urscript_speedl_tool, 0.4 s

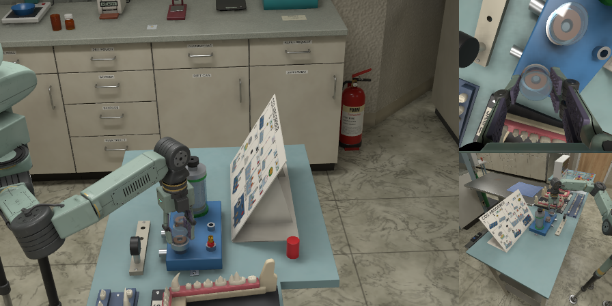R -164 994 1290, 0 100 0, 88 0 48, 44. Base. Camera 1090, -2 50 86, 100 3 0

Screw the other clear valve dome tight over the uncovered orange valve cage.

speedl(in_tool([0.000, 0.000, 0.021, 0.00, 0.00, 0.00]), a=5)
rq_move(169)
set_base([0.000, 0.000, 0.000])
